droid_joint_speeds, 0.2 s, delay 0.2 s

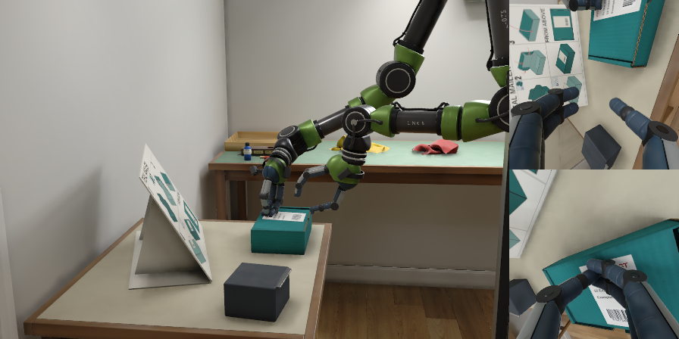R joints -6 17 48 75 -57 75, 576 -27 78, 15 40 -90, -32 -85 -43, 0, tips 0 -1 142, 12 -1 144, -12 2 144. L joints -19 -19 107 -3 -79 19, 449 137 163, 77 -1 -64, -64 0 -77, 40, tips 0 29 146, 12 -28 146, -12 -28 146. Torso joints 833. Base. Camera 322 1608 583, 17 -96 -23, -99 -17 -2

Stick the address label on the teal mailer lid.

[0.07, -0.12, 0.18, -0.05, -0.08, 0.04, 1.00, 0.000, 0.000, 0.000, 0.000, 0.000, 0.000, 0.000, 0.000, 0.000, 0.00, 0.00, 0.00, 0.00, 0.00, 0.00, 0.68, 0.000, 0.000, 0.000, 0.000, 0.000, 0.000, 0.000, 0.000, 0.000, 0.000, 0.000, 0.000, 0.00]
